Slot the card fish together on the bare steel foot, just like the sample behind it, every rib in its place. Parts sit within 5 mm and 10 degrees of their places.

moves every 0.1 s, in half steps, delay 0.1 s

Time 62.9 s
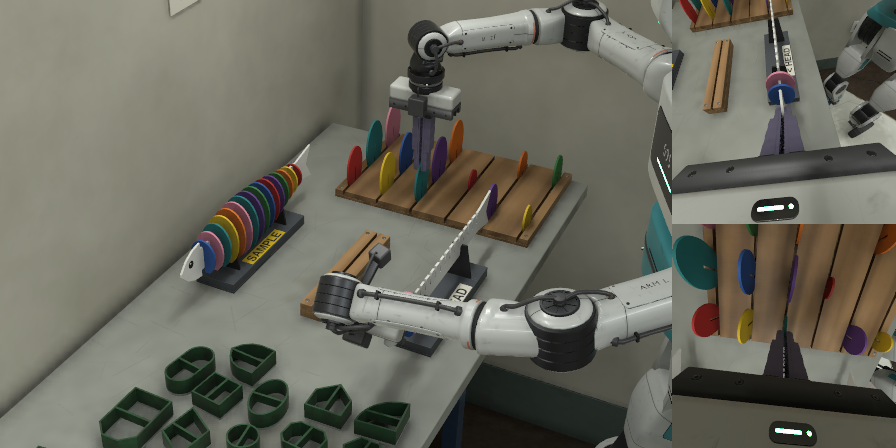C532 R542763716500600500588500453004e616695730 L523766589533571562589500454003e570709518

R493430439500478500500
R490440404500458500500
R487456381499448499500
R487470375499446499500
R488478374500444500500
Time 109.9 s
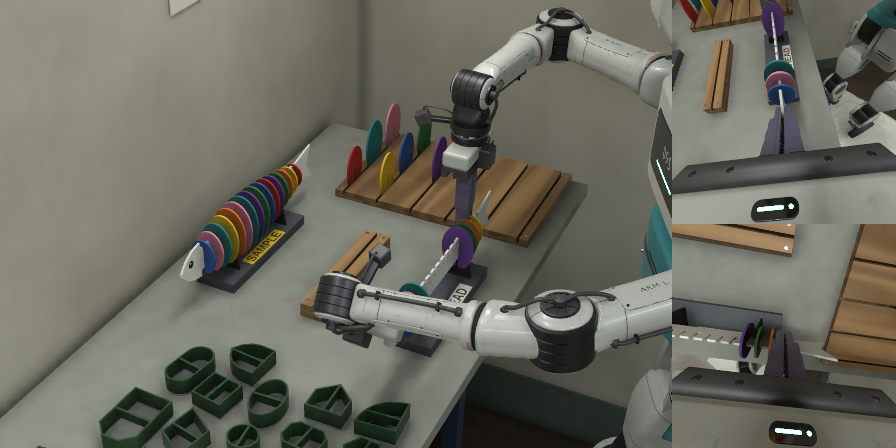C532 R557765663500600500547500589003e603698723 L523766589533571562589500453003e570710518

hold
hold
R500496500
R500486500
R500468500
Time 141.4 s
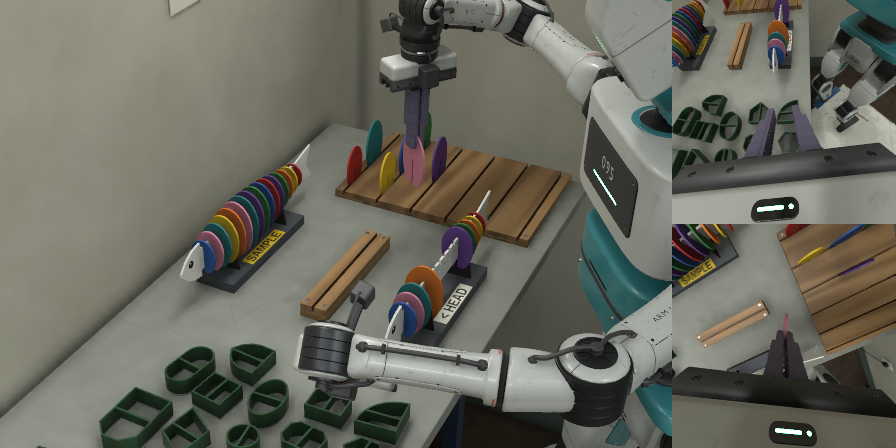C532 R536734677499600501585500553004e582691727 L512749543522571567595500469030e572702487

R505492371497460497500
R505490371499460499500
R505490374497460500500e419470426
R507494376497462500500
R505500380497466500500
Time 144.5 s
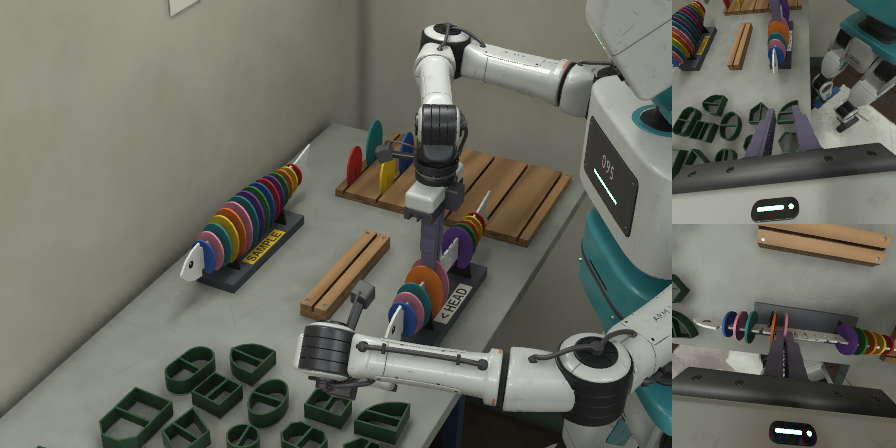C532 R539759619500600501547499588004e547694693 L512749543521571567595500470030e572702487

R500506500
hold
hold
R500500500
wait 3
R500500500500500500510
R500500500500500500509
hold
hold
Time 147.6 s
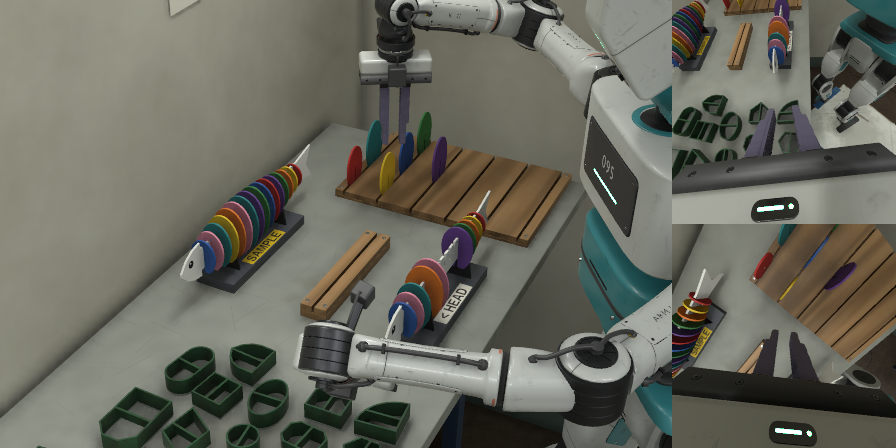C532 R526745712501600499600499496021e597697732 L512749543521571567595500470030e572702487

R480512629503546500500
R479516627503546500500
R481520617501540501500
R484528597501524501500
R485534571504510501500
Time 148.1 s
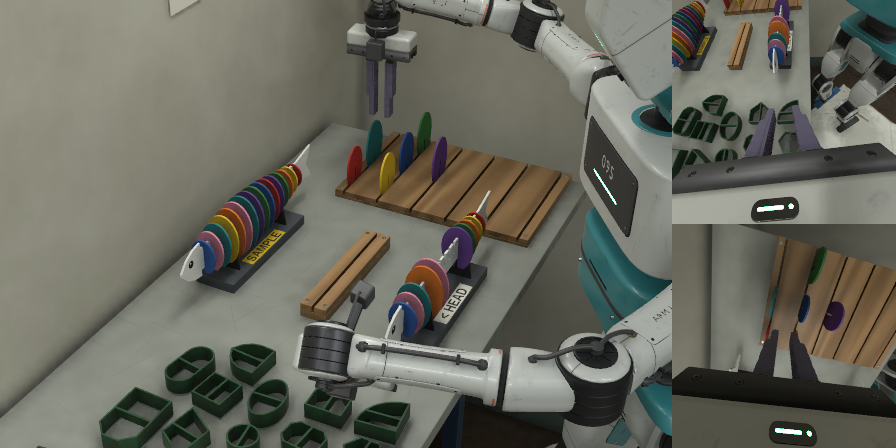C532 R522750747501600498590499456021e593697731 L512749543521571567595500470030e572702487

R488532539504504501500e489498494
R493524515e496496499
R496512504
hold
R499500499
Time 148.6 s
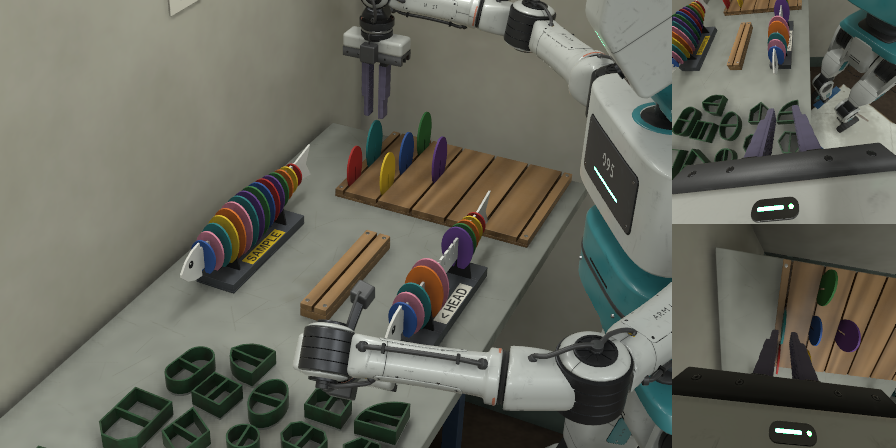C532 R520756755500600500588500453021e591697731 L512749543521571567595500470030e572702487

hold
R500504500
R499514499
R499524499
R499534499
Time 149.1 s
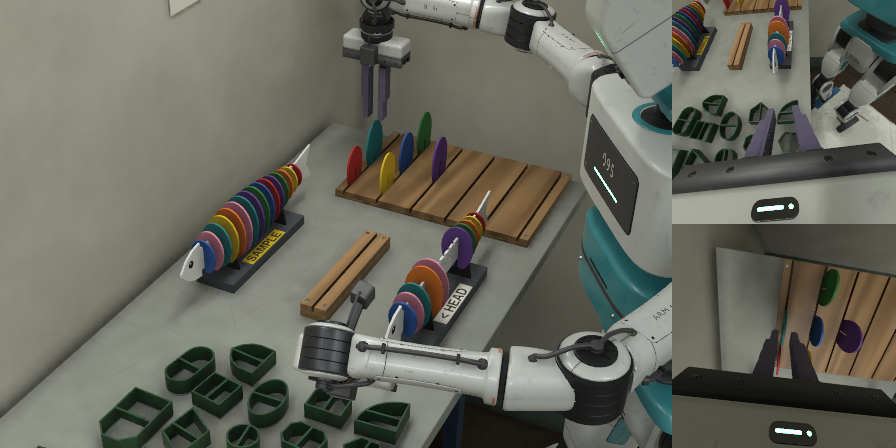C532 R520757754500600500588500453021e591697731 L512749543522571567595500470030e572702487

R500538500
R500528500
R499514499
R500506500
R500502500
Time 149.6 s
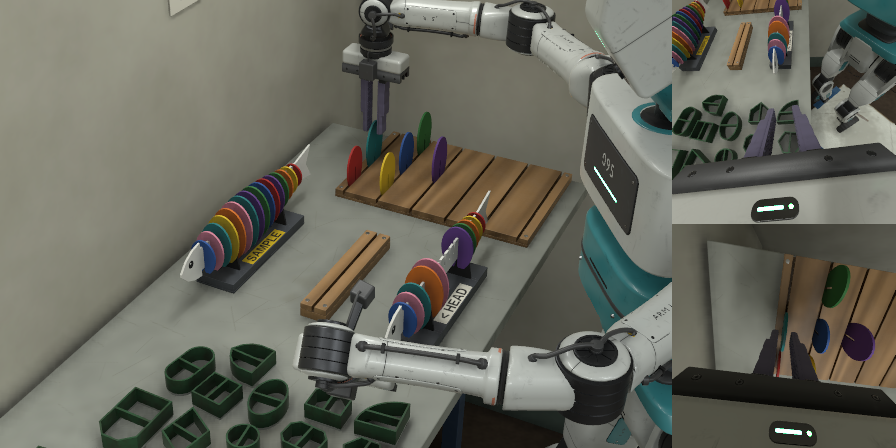C532 R520765754500600500588500453021e592699731 L512749543521571567595500470030e572702487

hold
R500500500500500500480
hold
hold
hold
hold
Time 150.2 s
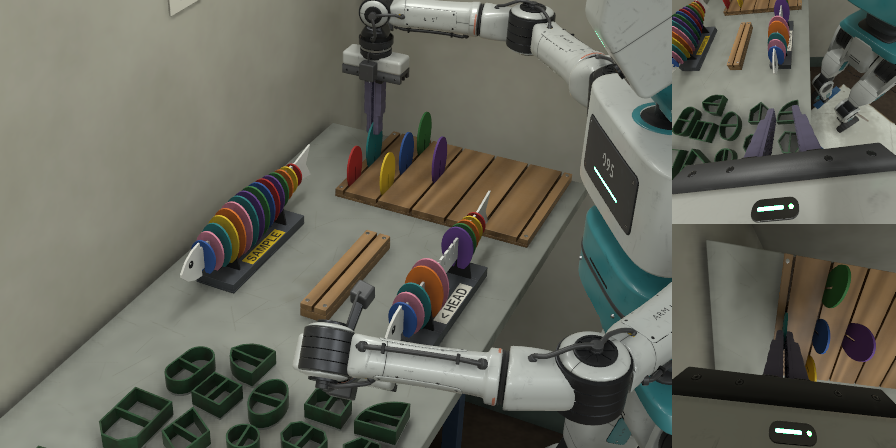C532 R520765754500600500588500453004e592699731 L512749543521571567595500470030e572702487

hold
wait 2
R500486500
R500468500
R500442500
R500420494
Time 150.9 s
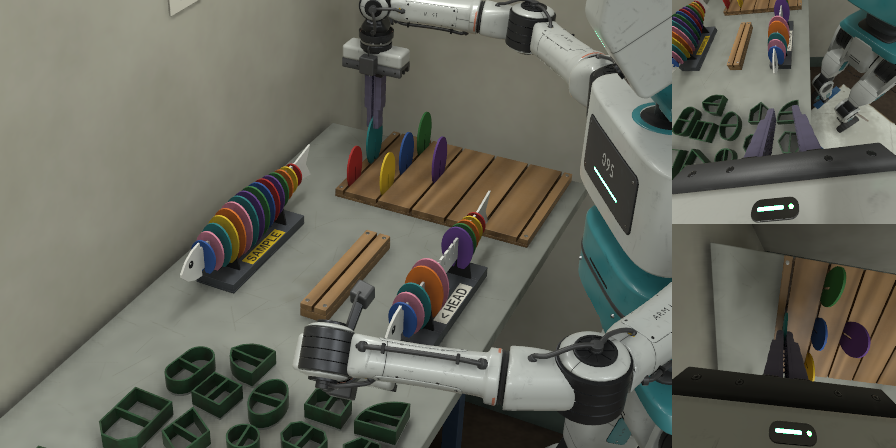C532 R520758754500600500588500453004e591698731 L512749543522571567595500470030e572702487

R504416473500496500500
R509422446500488500500
R515440415500474497500
R518462387500460497500
R520478374499454499500
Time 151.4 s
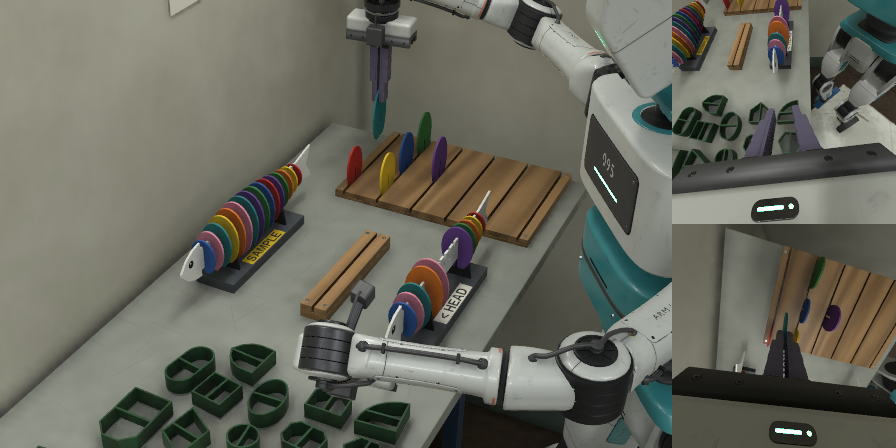C532 R523739736500600501596501471004e594696732 L512749543522571567595500469030e572702487

R522488372496452499500
R521490370496450499500
R521490370497450497500
R520492369497450497500e472490491 Le499500499
R520492369497452500500e466484486
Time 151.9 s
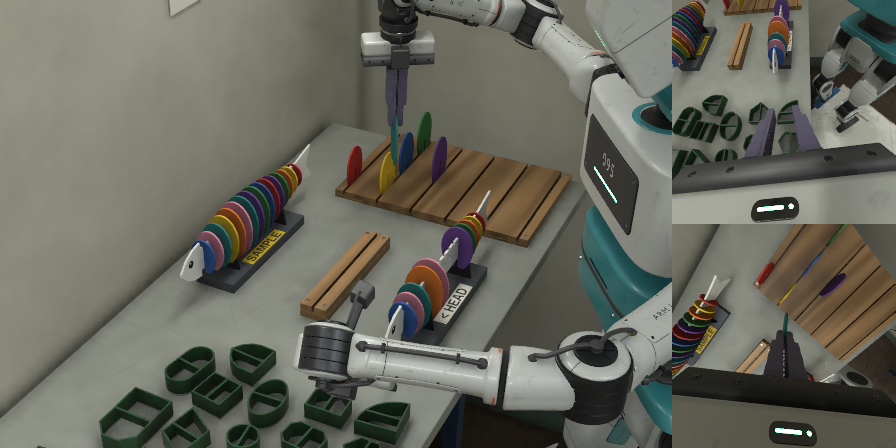C532 R529736701500600501598500518004e592695731 L512749543522571567595500469030e572702487

R520490369497452500500
R520488369497450497500
R520490369497450497500
R520492369499450499500
R521490370499452499500
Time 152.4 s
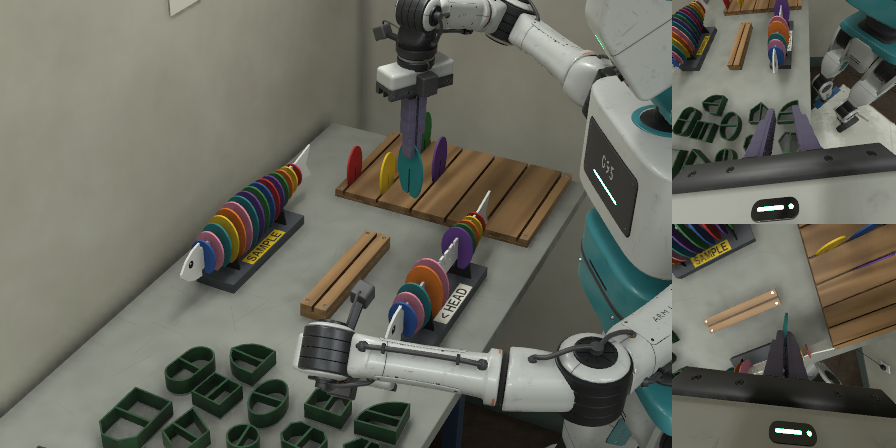C532 R535733665499600501580500561004e575690723 L512748543522571567595500469030e572702487

R521490370496452499500e424472440
R521494370496452499500e424472429
R520498374499454499500e424474417
R517510391499468499500
R512520412497484500500
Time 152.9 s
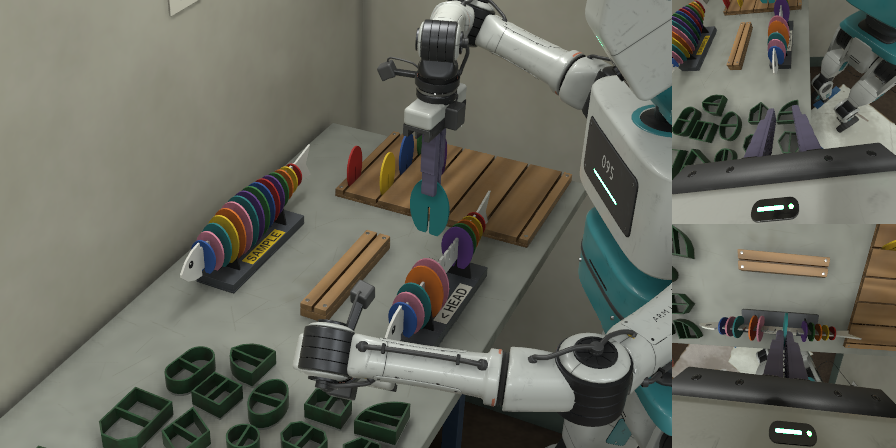C532 R540731634500600501550499587004e558684706 L512749543522571567595500469030e572702487

R508526448
R504526476
hold
R500504500
hold
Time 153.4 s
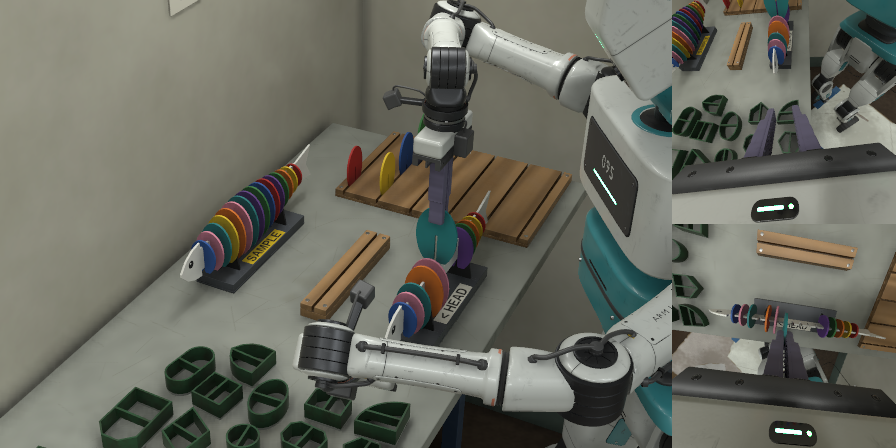C532 R541737624500600500547500588004e551684697 L512749543522571567595500469030e572702487

hold
hold
R500500500
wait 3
R500508500
R500518500
R501524501
R501526501
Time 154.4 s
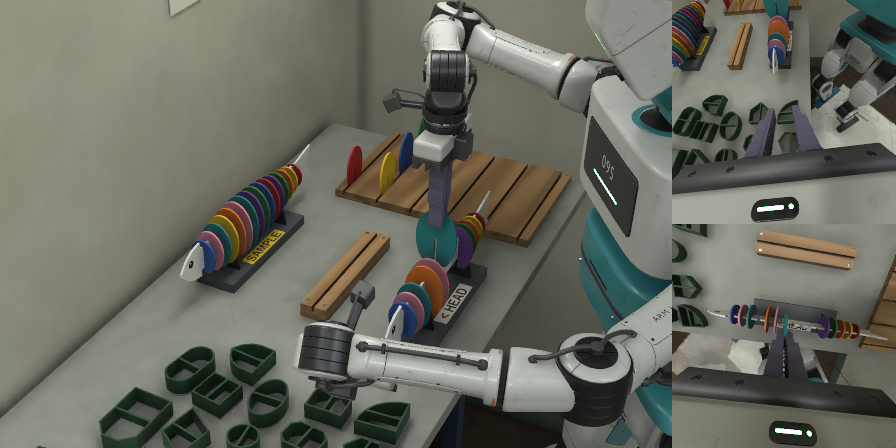C532 R541739624500600500547500588004e551686697 L512749543522571567595500470030e572702487

R500526500
R500528500
R500530500
R500532500
R500532500
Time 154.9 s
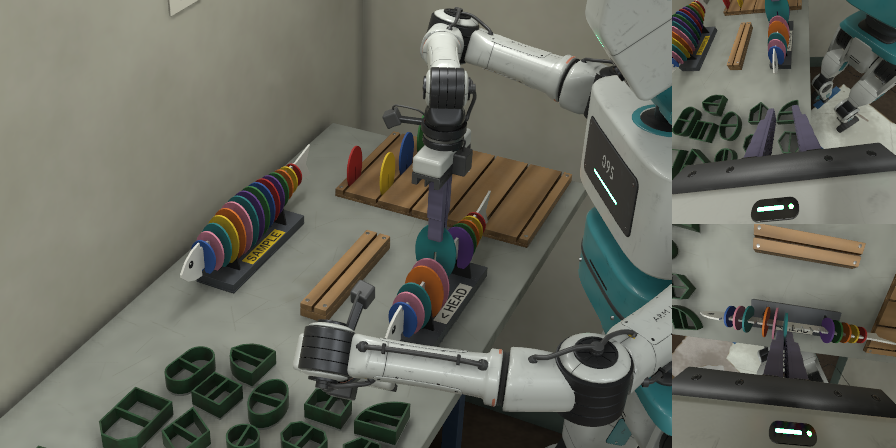C532 R541747624500600500547500588004e550690698 L512749543521571567595500470030e572702487

R500530500
R500530500
R500532500e501508504
R500532500
R500530500
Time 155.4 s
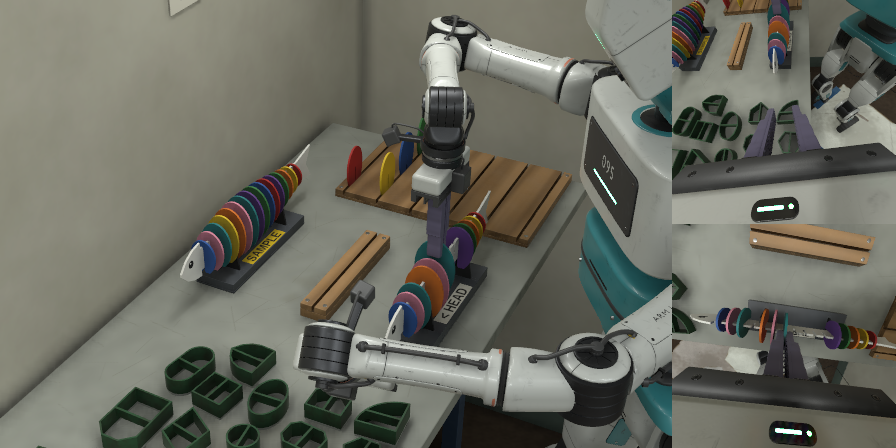C532 R541754624500600500547500588004e550693698 L512749543521571567595500470030e572702487

R500524500
R500518500
R500510500
hold
hold
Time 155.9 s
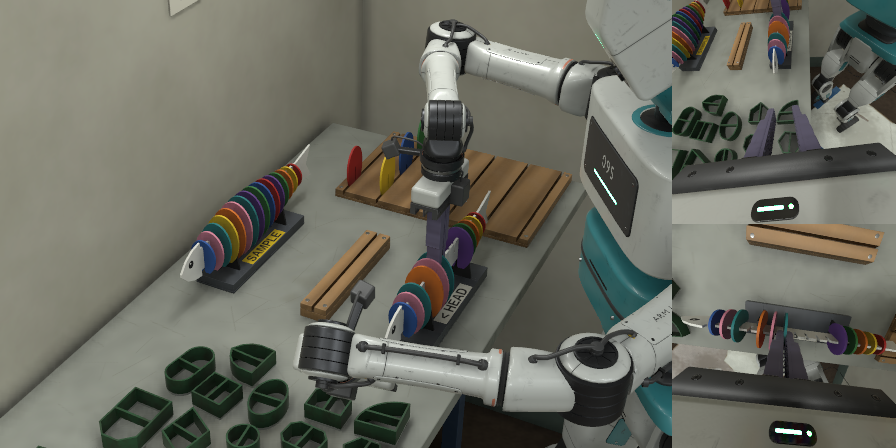C532 R541759624500600500547500588004e550694699 L512749543522571567595500470030e572702487

R500500500
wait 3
R500500500500500500510
R500500500500500500509
hold
hold
R500496500
R500488500
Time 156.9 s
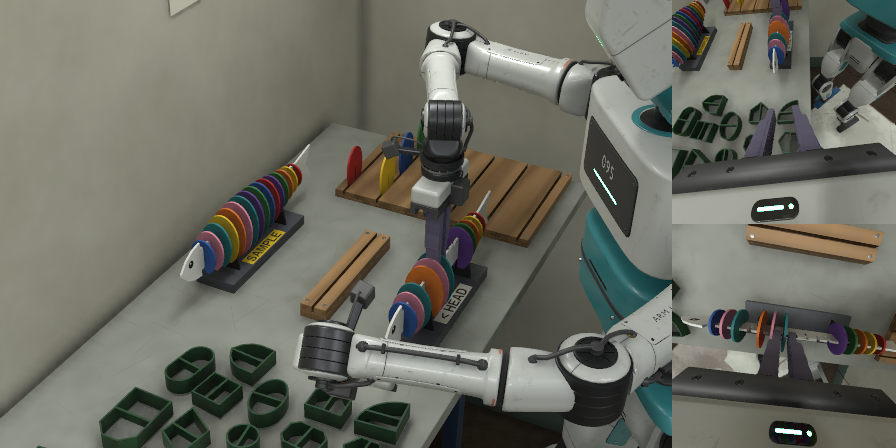C532 R541758624500600500547500588013e550694699 L512749543522571567595500470030e572702487

R500470500
R500446500
R500434514500502500508
R505438545500510500500
R509452578501522499500
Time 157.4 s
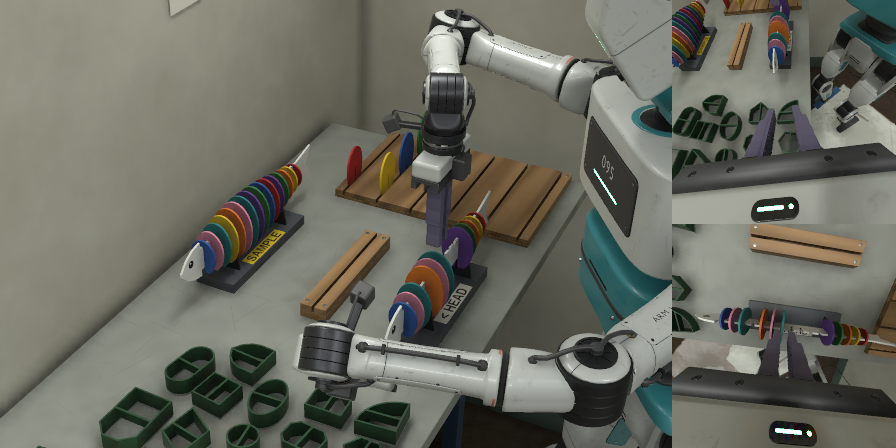C532 R542744628499600500550501587013e554689702 L512749543522571567595500470030e572702487

R512476603501538499500
R513494619500550500500
R514506623500554500500
R514510623501554499500
R513510622501554499500
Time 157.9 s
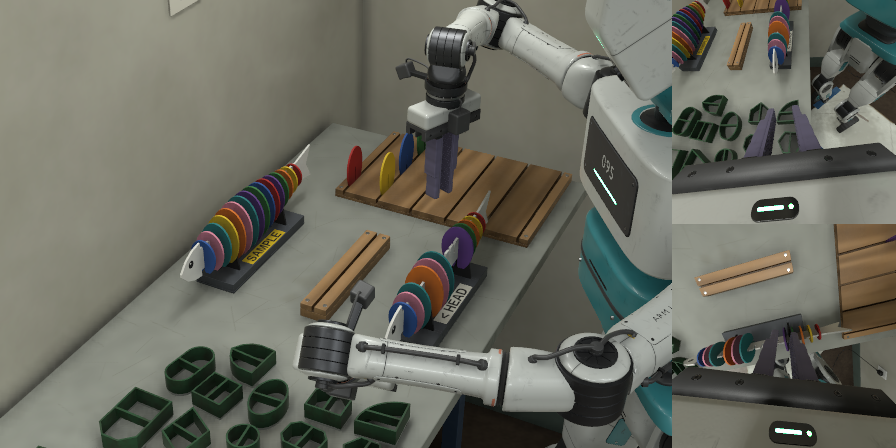C532 R545742660500600499583501556021e579693726 L512749543522571567595500470030e572702487

R513510622501554499500
R514512623501554499500
R513512625503554500500
R513510622503554500500
R513510622501554499500e579518506 Le501500501
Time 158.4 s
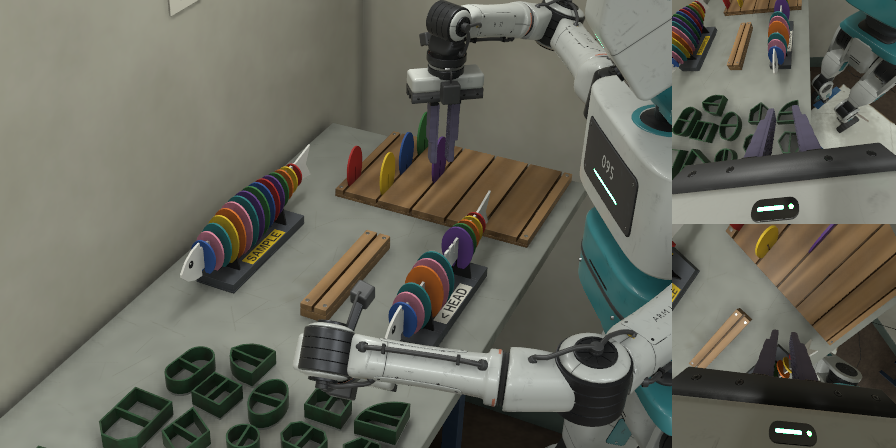C532 R549745695500600499600500507021e610698735 L512749543521571567595500470030e572702487

R513510622501552499500e568518501
R512512620503552500500e558512499
R512516620503552500500e544510496
R510522610503544500500
R508530591503528500500
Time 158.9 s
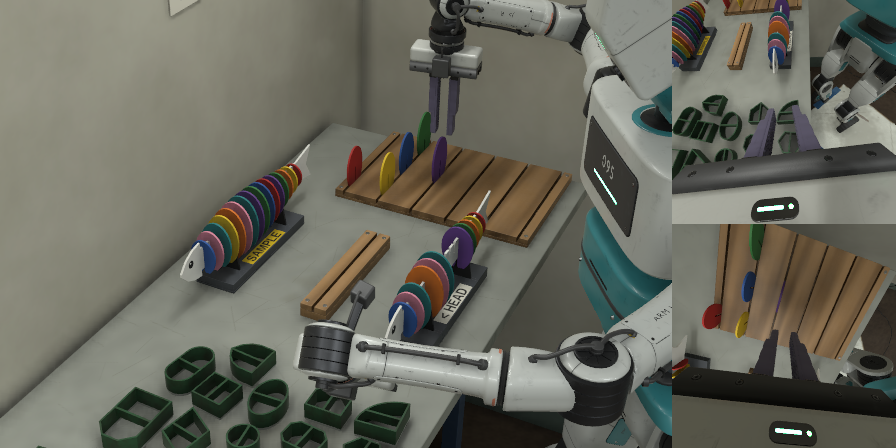C532 R553750728500600499591499459021e625702734 L512748543521571567595500470030e572702487

R505534565503514500500
R501530535
R498522513
R497510503
R500502500
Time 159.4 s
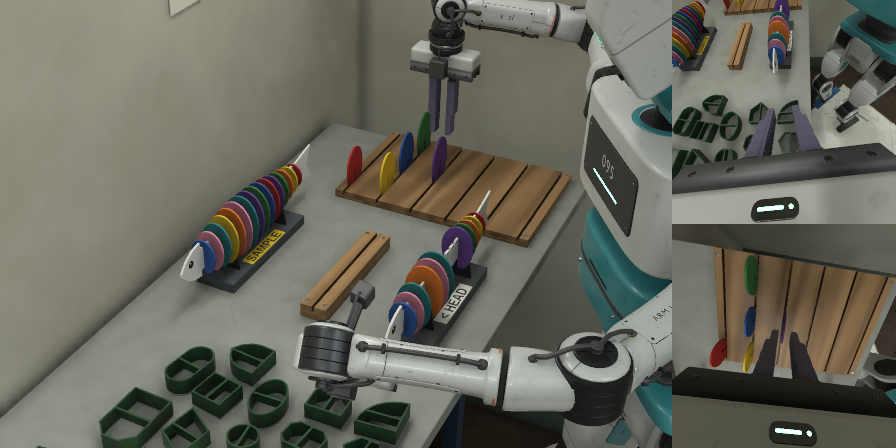C532 R553756737500600500588500453021e627701734 L512749543521571567595500470030e572702487

hold
hold
R499510499
R499522499
R497534500
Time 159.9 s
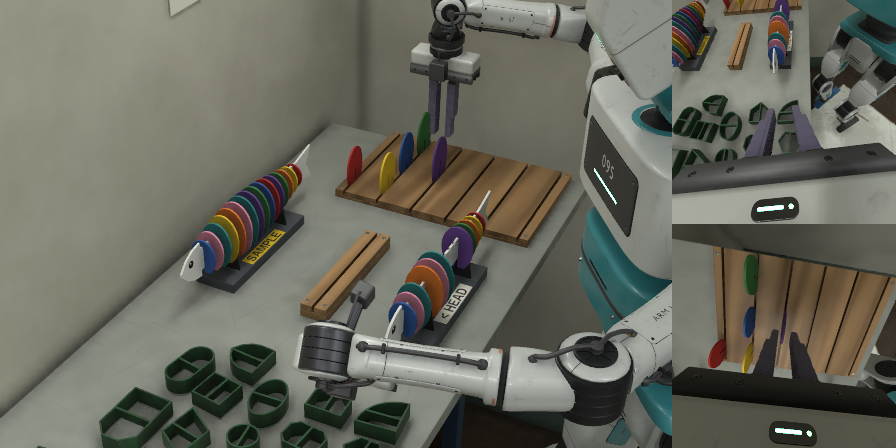C532 R553759737500600500588500453021e628701734 L512749543521571567595500470030e572702487

R499538501
R500530500
R500518500
R500508500
hold
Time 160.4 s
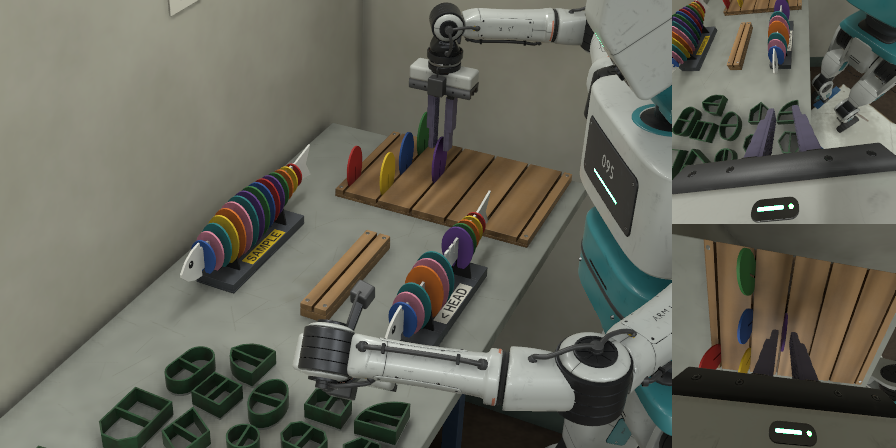C532 R553765737500600500588500453021e628701734 L512749543521571567595500470030e572702487

hold
R500500500500500500480
hold
hold
hold
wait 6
